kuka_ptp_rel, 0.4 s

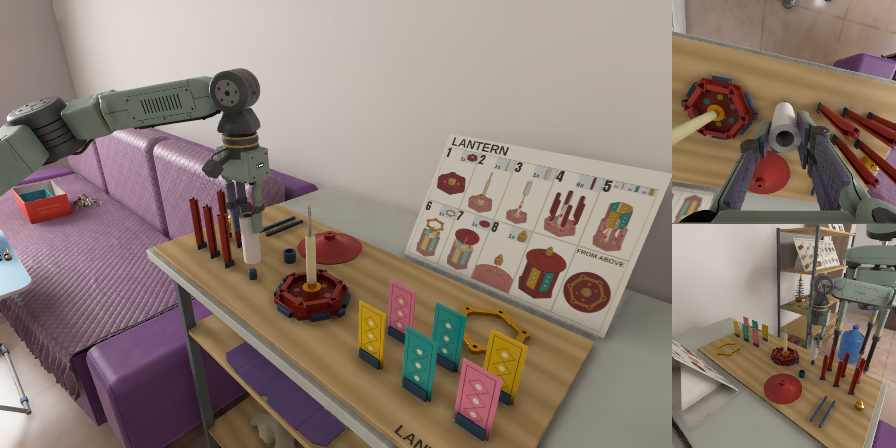R joints -17 106 80 89 74 100 114, 693 -264 145, 0 0 -100, 15 99 0, 31. Torso joints 579. Base. Camera 116 -719 480, 82 38 -43, 42 -91 0

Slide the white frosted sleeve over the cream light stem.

PTP_REL {A1 6.92, A2 7.31, A3 -1.58, A4 -11.83, A5 -5.00, A6 5.66, A7 -13.13}
GRIP(26.7)
